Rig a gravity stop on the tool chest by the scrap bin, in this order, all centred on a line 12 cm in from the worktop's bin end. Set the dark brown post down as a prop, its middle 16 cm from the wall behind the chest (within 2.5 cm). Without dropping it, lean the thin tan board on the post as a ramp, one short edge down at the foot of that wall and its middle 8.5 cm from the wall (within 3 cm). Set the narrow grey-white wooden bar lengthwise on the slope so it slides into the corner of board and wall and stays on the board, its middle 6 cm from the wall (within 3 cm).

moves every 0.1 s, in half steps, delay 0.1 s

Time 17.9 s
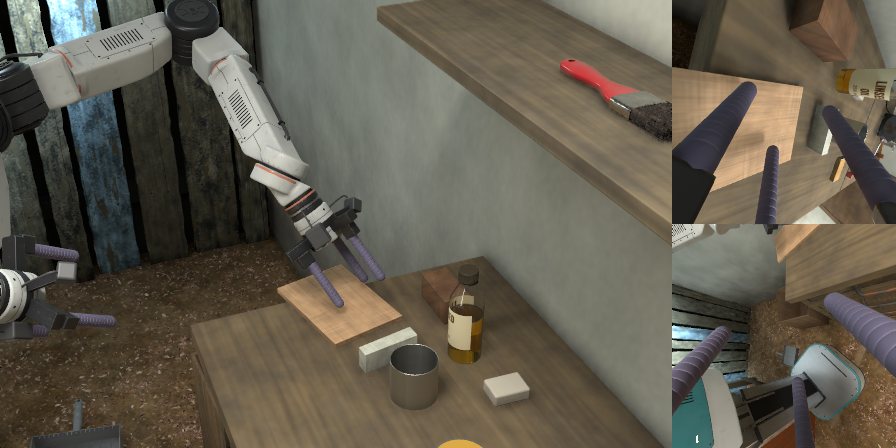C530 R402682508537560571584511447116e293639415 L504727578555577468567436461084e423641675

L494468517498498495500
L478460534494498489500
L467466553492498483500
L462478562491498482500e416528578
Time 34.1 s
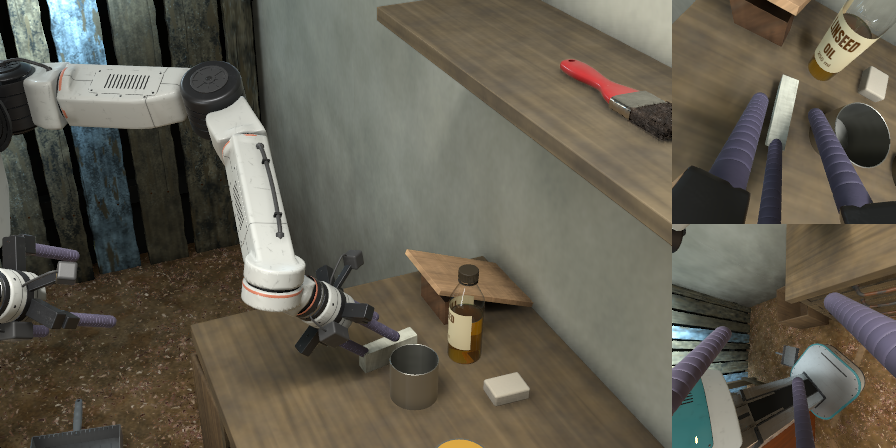C530 R403681508537560571584511447116e293638415 L510727542562570536574464443054e442649605

L510520502
L504510500
L503504499
hold
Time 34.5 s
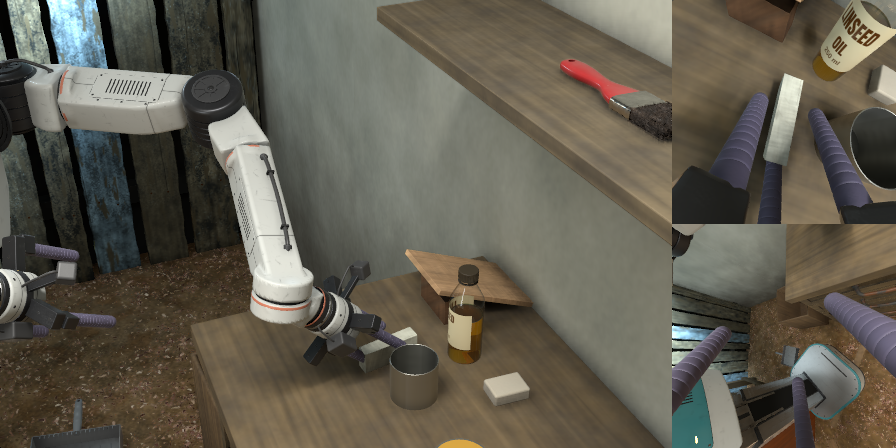C530 R403681508537560571584511447116e293638415 L513732543562569536574464443054e442652605

L501502498500500500460
L501502498500500500460
L502502496500500500460
L502502496500500500460
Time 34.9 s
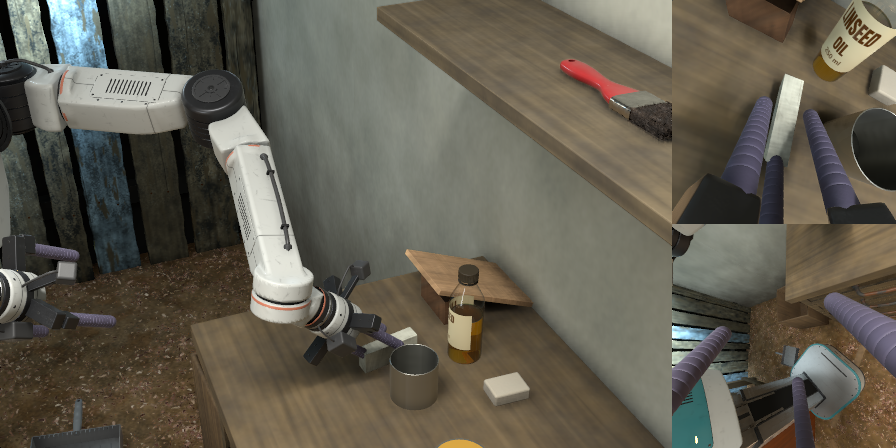C530 R403681508537560571584511447116e293638415 L513732543562569536573464443031e442652605

L501502498502500501490
L501502498502500501490
L502502496500500500490
L501484498
